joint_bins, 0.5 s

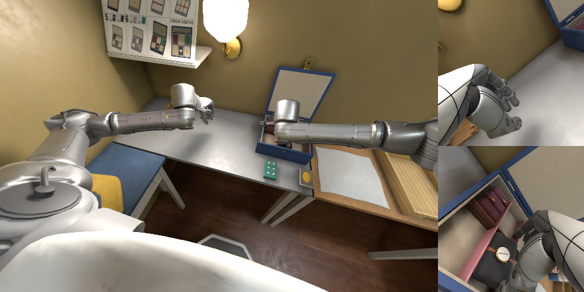R joints 76 43 -91 107 42 -90 85, 669 -160 87, -8 -38 -92, 100 -9 -5, 63, tips 10 -2 135, 17 108 136, 7 47 80, -11 43 71. L joints 45 61 -55 125 31 -72 67, 634 223 133, 10 -2 -99, -99 12 -10, 17, tips 16 -34 134, 26 -67 136, 7 -67 135, -11 -43 71. Torso joints 690. Base. Camera 130 22 603, 60 17 -78, 28 -96 0

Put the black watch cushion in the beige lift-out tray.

129 129 129 131 129 126 128 193 128 128 128 127 127 128 128 128 128 128 128 128 128 128 128 128 128 128 128 43 128 128 128 128 128 128 128 128 128 128 128 128 128 128 128 128
